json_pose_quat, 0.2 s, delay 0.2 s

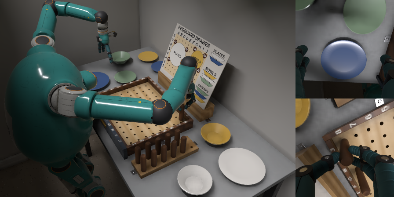R 520 -271 127, -5 1 -100, -92 38 5, 14, tips 0 -16 144, 12 14 145, -12 16 146. L 374 316 166, 0 0 -100, 0 -100 0, 126, tips 0 75 145, 12 -74 147, -12 -74 147. Base. Camera -107 -1063 974, 38 69 -62, 87 -49 -2
{"right": {"position": [0.520, -0.271, 0.127], "rotation": [0.016, 0.555, -0.832, -0.019], "gripper": 0.014, "thumb": [0.000, -0.016, 0.144], "index": [0.012, 0.014, 0.145], "middle": [-0.012, 0.016, 0.146]}, "left": {"position": [0.374, 0.316, 0.166], "rotation": [0.001, -1.000, -0.001, 0.000], "gripper": 0.126, "thumb": [0.000, 0.075, 0.145], "index": [0.012, -0.074, 0.147], "middle": [-0.012, -0.074, 0.147]}, "base": [0.000, 0.000, 0.000]}

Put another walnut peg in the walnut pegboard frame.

{"right": {"position": [0.520, -0.271, 0.117], "gripper": 0.000, "thumb": [0.000, 0.006, 0.133], "index": [0.012, -0.001, 0.139], "middle": [-0.012, -0.005, 0.136]}}
